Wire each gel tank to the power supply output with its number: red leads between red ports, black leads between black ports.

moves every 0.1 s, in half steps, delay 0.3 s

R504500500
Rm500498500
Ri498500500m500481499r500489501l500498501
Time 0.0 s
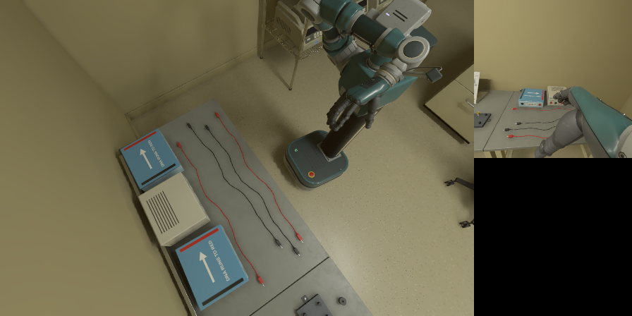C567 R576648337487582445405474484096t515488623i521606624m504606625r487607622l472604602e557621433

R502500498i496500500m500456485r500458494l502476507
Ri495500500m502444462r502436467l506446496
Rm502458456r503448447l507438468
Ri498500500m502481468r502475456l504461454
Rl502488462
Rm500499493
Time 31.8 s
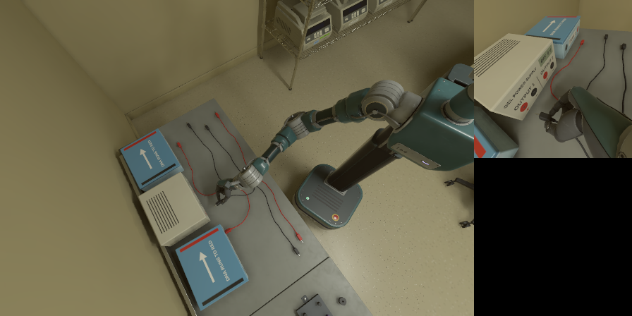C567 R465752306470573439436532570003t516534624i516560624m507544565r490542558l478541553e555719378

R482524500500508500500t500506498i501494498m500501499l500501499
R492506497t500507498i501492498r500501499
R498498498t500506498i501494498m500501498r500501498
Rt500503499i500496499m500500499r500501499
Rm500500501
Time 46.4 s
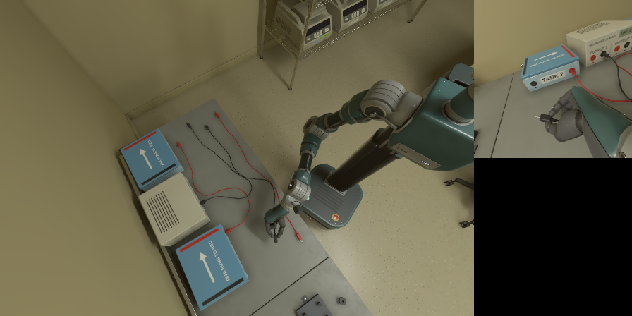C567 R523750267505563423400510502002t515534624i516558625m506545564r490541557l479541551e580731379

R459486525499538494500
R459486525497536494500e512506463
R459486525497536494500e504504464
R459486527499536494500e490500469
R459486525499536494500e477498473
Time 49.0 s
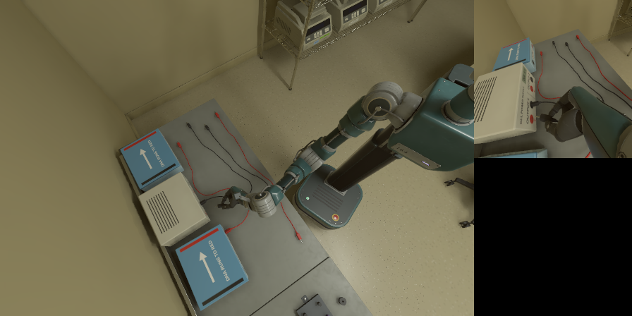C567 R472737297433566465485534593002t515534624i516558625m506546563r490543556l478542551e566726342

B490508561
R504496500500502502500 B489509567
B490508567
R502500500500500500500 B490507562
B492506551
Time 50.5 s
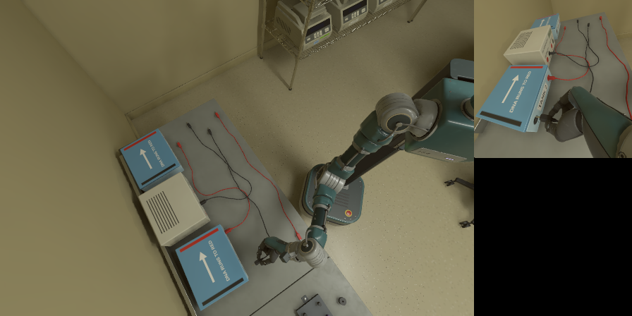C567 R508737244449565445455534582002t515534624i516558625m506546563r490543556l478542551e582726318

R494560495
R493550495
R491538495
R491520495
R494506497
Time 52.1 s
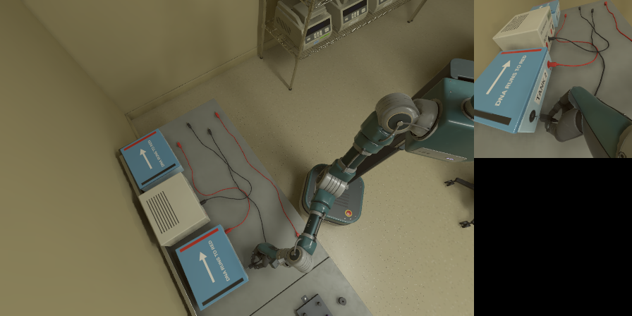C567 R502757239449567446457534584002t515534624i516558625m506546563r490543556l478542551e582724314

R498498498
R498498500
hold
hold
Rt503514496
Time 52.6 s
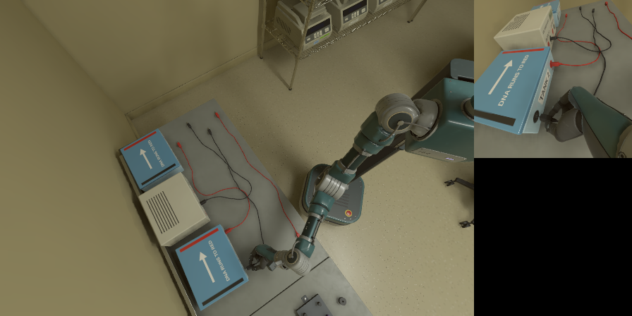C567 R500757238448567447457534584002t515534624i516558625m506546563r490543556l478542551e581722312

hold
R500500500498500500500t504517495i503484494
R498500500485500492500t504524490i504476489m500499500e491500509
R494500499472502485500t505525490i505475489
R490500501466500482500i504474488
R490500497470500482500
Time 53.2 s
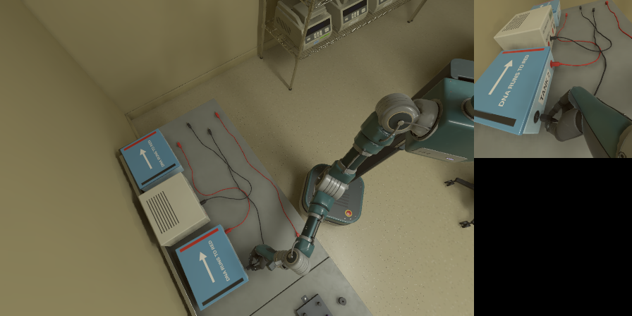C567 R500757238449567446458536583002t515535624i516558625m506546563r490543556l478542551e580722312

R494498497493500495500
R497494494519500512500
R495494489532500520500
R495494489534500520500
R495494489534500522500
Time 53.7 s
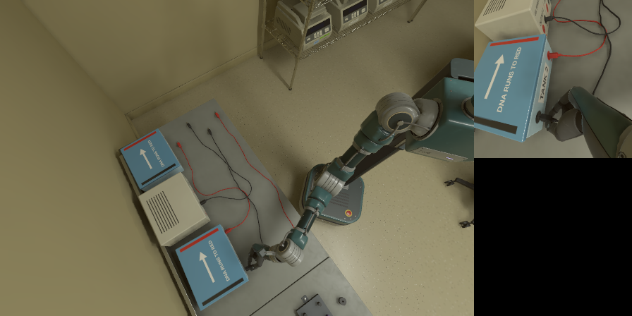C567 R499757237455561435463553576001t515535624i516558625m506545563r490543556l478542551e580723315

R495494489534500522500
R495494489534500522500
R493494491530500518500
R491496495507498505500
R490498499481498492500
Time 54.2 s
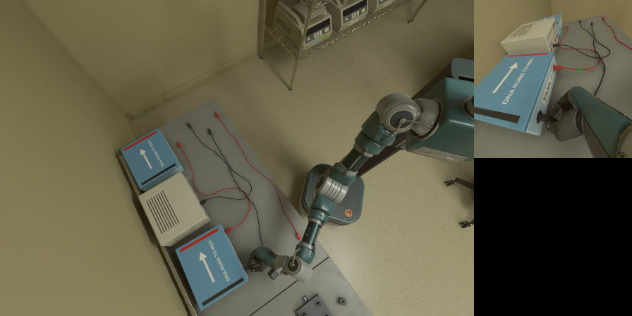C567 R499757236443570456456520588001t515535624i516558625m506545563r490543556l478542551e578718307

R492498503466500484500
R492498501464500480500
R492500499464500480500
R494502497464500482500t507525489
R494502495464498482500e495512524
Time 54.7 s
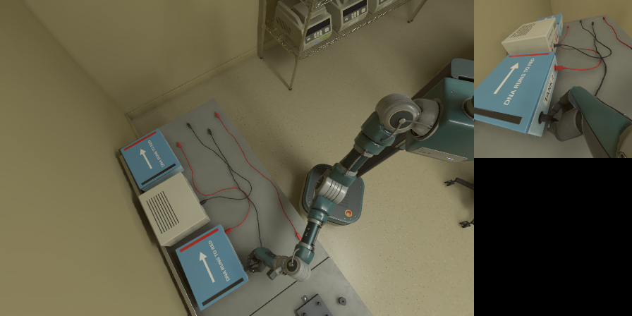C567 R498757236446569451457527586001t514535624i516558625m506545563r490543556l478542551e578718307

R493502495468498484500
R493498493490500497500
R493496491515500510500
R493496489517498510500
hold
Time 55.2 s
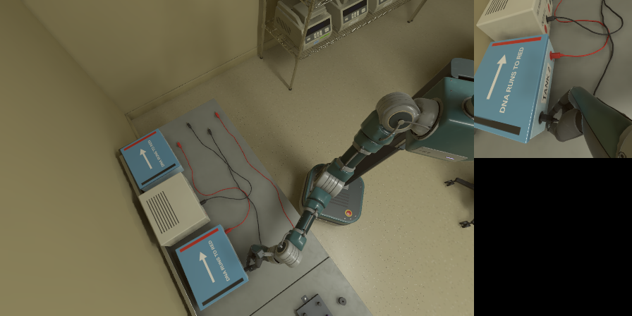C567 R497757237456560433464556574001t513535624i516557625m506545563r490543556l478542551e579722314

R493498493500500504500
hold
hold
R500498496
R506498499t508524490
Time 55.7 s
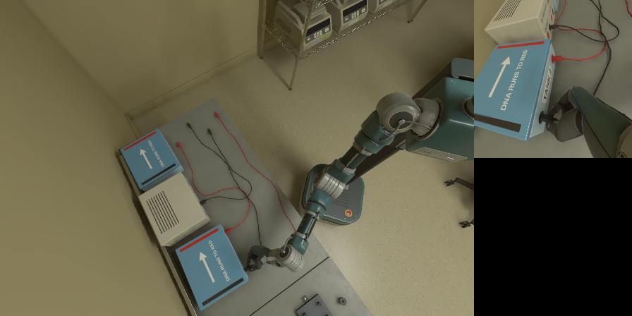C567 R498757236453564439461547579001t514536623i516558625m506545563r490543556l478542551e578721312

R506498499
R508498501t505519493i503480492
R504498498t501507498i501493498
R502498498t499500500i500501500
Rt499499500i500501500
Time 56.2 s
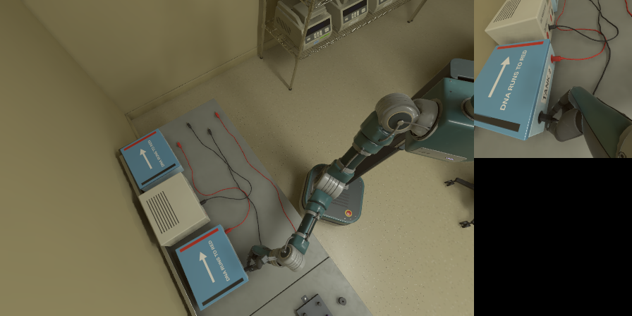C567 R498757237452563439461547579001t516535624i516558625m506545563r490543556l478542551e579722313

Rt499498500i500501500
R504498500t500497500i500501500
R506494503t500494500i500505499m500500502r500499501l500499501
R509486505t500492500i500509499r500499502
R513478508i499509499m500499507r500498506l501498505
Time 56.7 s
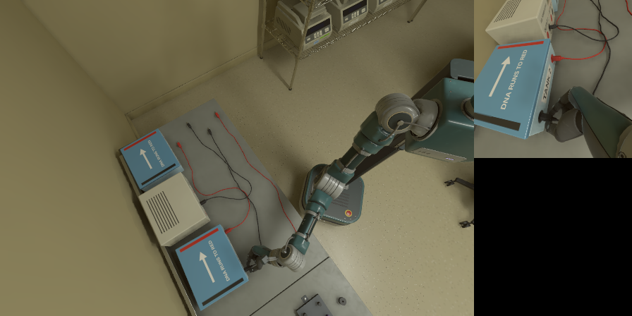C567 R498757236452563439461547579004t515534624i515561626m506545563r490543556l478542551e579722313

R521466512i499505500m500499504r500499504l501499503
R526462515i499500500m500500506r500497504l501499506
R519474510i500498500m500500505r500498503l500499504
R508490503t500499501m500500505r500499503l500499504
Rm500500502r500500502l500500502
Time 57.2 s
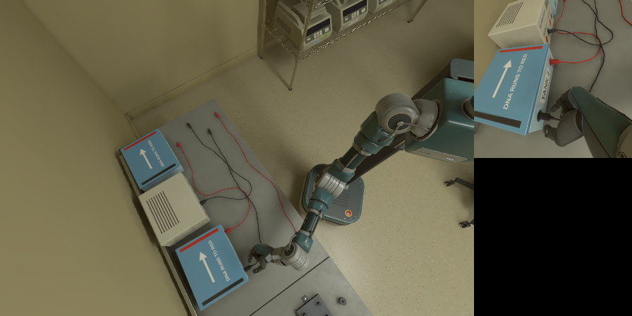C567 R501752238452563438461547579016t515525624i515571625m506544569r490541561l479540555e581723314

Rm500500502
R510498503500496500500r500501501
R543496509502484504500r500501501
R579498515503472510500r500501501e527536562
R597496517503464512500r500500501e521536583
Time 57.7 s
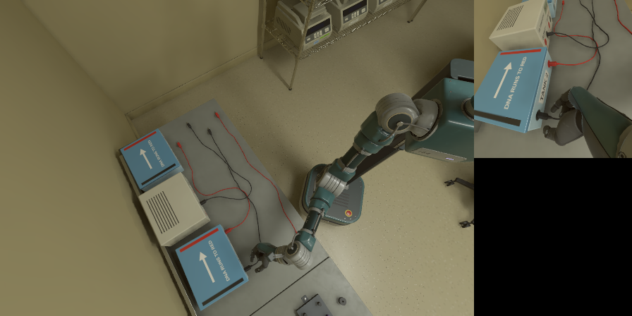C567 R503750239453563438461547579017t515524625i515570625m507543574r490539564l478539559e582724315

R599498517503462512500e516528584
R597498517503462512500e519522579
R597498515503464512500e522518573
R597498515503464512500e520512571
R597498517505462513500e516508568
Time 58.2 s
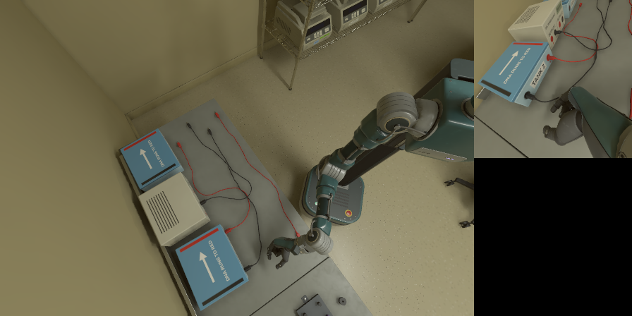C567 R524749242465561429436540566017t515524625i515570625m507543574r490540566l478539559e587732331

R597498517505462513500e512504568
R597498515503462512500e507500563
R597496515503464512500e503498559
R595496515503464512500e502496555
R595498515503462512500e500494550
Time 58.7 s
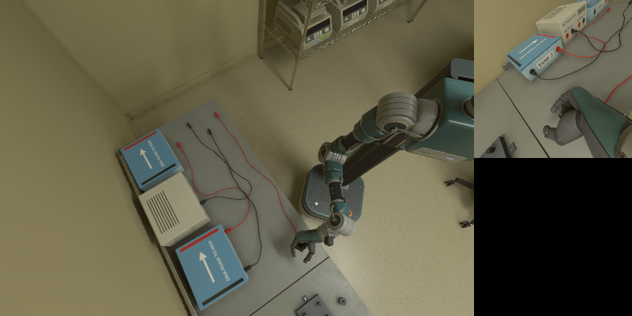C567 R550749246484561422414529541017t515524625i515569625m507543574r490540566l479539559e593735350

R597498515503462512500e496492548
R597496517503462512500e495490542
R597496515503464512500e494490536
R597498515503464512500e493492527
R595496513503462512500e491492523
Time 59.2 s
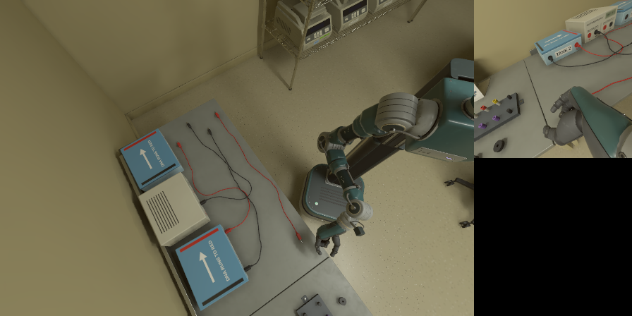C567 R577748249503563422402517510017t515524625i515569625m507543574r490540566l479539559e593734364

R595496513503462512500e492492517
R595496513505464513500e493494511
R585498512503468510500e493498505
R571498510503472508500
R551498508501478506500
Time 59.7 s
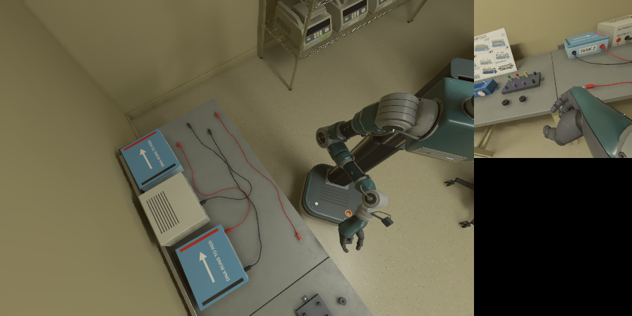C567 R602747253521566428403506477017t515524625i515569625m507543574r490540566l479539559e592732371

R536498504502486504500
R520500502
R508498501500498500500
hold
R500500500
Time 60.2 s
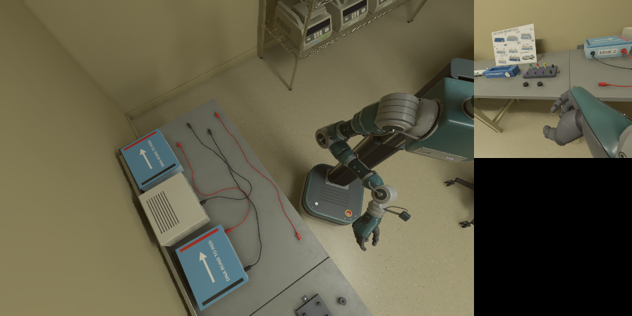C567 R617747255530570435409500459017t515524625i515569625m507543574r490540566l479539559e592732371

hold
hold
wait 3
B500498500
B500492500
R500500500 B499482500
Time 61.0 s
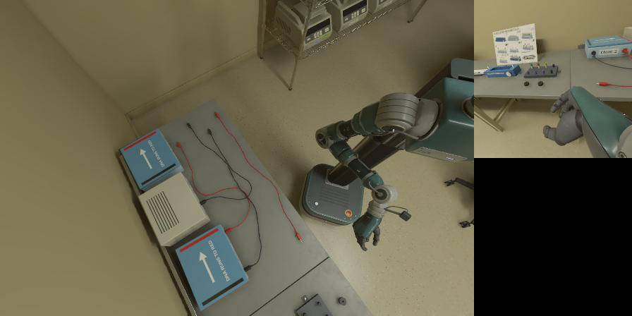C567 R618747255530569435409500459017t515524625i515569625m507543574r490540566l479539559e592732371

B499472500
B499464499
R498500502 B499457499
B498452500
B498448500
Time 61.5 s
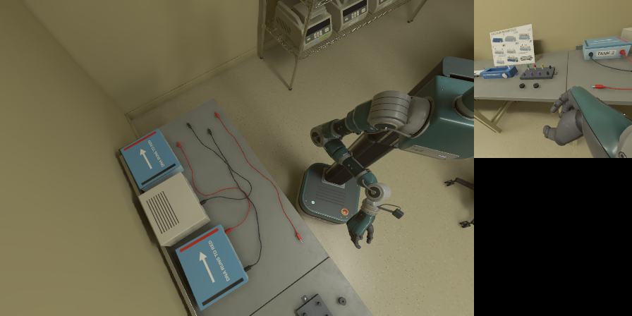C567 R610747258530570435409500459017t515524625i515569625m507543574r490540566l479539559e586731373

B498446500
B498445499
B498447500
B498450500
B499454500
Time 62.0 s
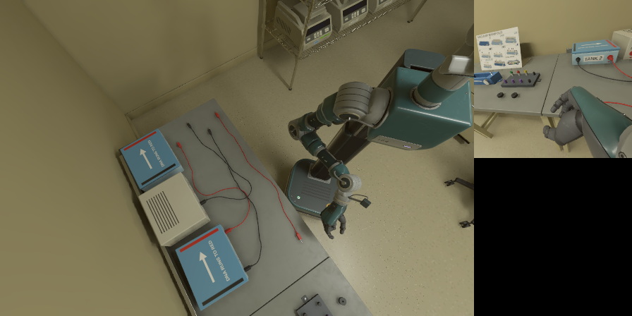C567 R584747267530569435409500459017t515524625i515569625m507543574r490540566l479539559e562731382

B499460499
B499467499
B499475500
B499484500
hold
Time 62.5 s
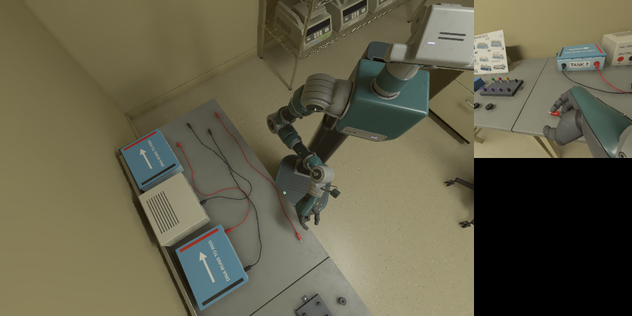C567 R561747276530569435409500459017t515524625i515569625m507543574r490540566l479539559e538732391

hold
hold
hold
hold
hold
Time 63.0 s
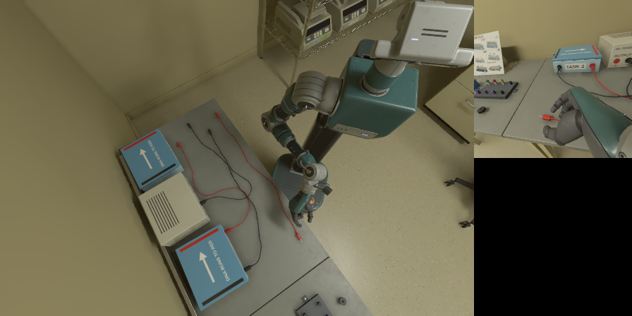C567 R556747278530570435409500459017t515524625i515569625m507543574r490540566l479539559e531732394

hold
hold
R491526477
R481552456500498500500
R477562453
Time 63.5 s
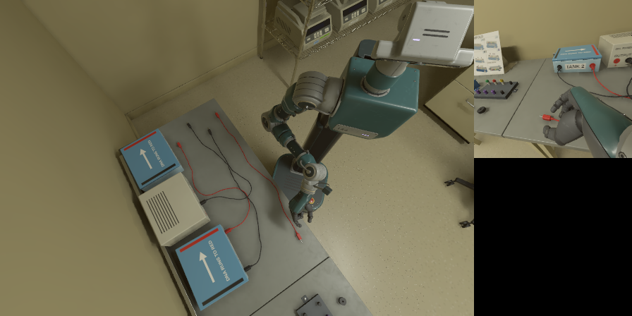C567 R556747278530569435409500459017t515524625i515569625m507543574r490540566l479539559e531732394

R482556464500498500500e487502476
R492548481
R499538494
R504526502
R502516502
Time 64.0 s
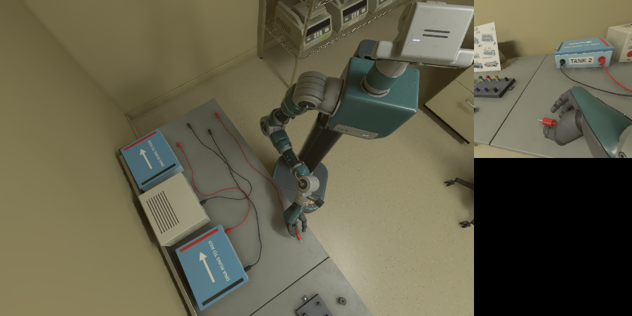C567 R551760268531569435409500458017t515524625i515569625m507543574r490540566l479539559e529732388

R502510502
hold
R502502500
hold
Rt499504499i500498500
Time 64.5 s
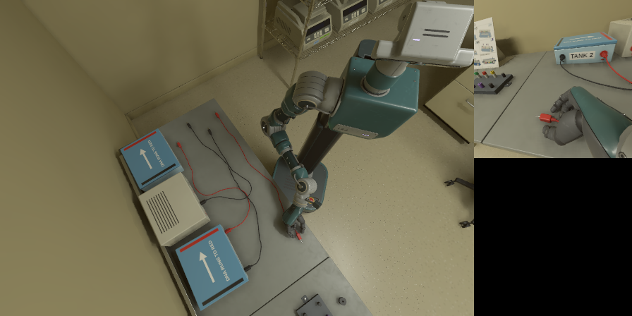C567 R551765268531569435409500458017t516524625i515569625m507543574r490540566l479539559e530733388

R502500500500498502500t500506499i500496500
R504500498
Rt500504500i500496500
Ri500496500
Rt499502500i500496500
Rt499503500i500495500
Rt499503500i500495500
Rt499503500i500495500
